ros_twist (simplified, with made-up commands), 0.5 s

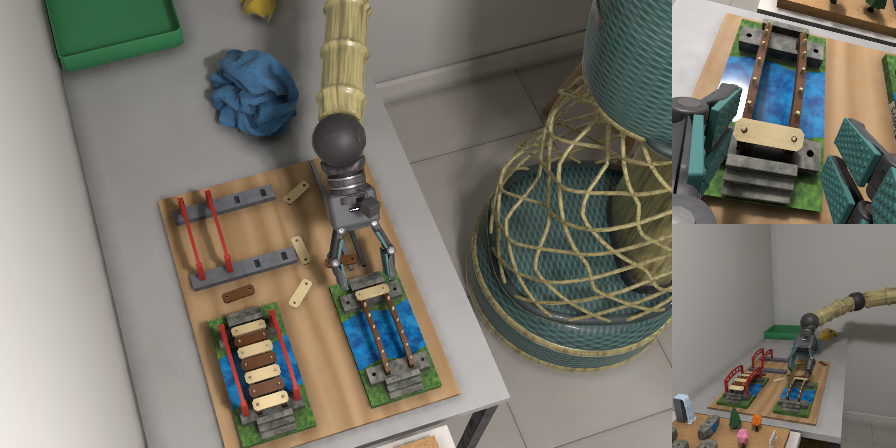R 618 404 896, -18 73 -66, 98 21 -3, 69. Camera 711 1081 2299, -3 -48 -88, -100 3 2

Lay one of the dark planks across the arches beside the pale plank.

twist: {linear: {x: 0.053, y: -0.069, z: -0.024}, angular: {x: -0.58, y: 0.03, z: -0.19}}
gripper: {position: 0.069}
